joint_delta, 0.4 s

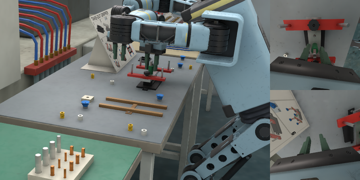R joints 128 23 -101 93 -82 82 -12, 524 -84 93, -1 0 -100, -99 17 1, 30. L joints 121 11 -92 116 90 -88 0, 351 -19 82, 0 1 -100, -96 28 0, 33. Torso joints 368. Base. Camera -25 1723 581, 23 -92 -32, -96 -27 6

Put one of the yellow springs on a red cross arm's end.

R444338502238493493405500 L550564556522575461467497 B500500500
